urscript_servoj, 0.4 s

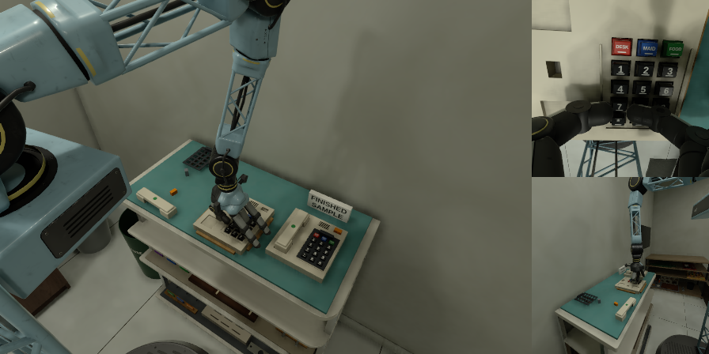R joints 25 75 10 116 49 -16 31, 503 -119 52, -1 -3 -100, -18 -98 3, 14, tips 0 -20 158, 30 121 160, 0 17 161, -30 120 161. Torso joints 905. Base. Camera -98 -452 896, 69 25 -68, 37 -93 3
servoj([0.4337, 1.3104, 0.1828, 2.0161, 0.8491, -0.2805, 0.5337])
rq_move(231)
set_thumb([0.000, -0.020, 0.158])
set_index([0.030, 0.121, 0.160])
set_middle([0.000, 0.017, 0.161])
set_ring([-0.030, 0.120, 0.161])
set_torso([0.905])
set_base([0.000, 0.000, 0.0000])

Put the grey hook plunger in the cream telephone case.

servoj([0.4159, 1.3041, 0.1791, 2.0162, 0.8569, -0.2737, 0.5298])
rq_move(230)
set_thumb([0.000, -0.021, 0.158])
set_index([0.030, 0.124, 0.157])
set_ring([-0.030, 0.125, 0.156])
set_base([0.000, 0.000, 0.0003])
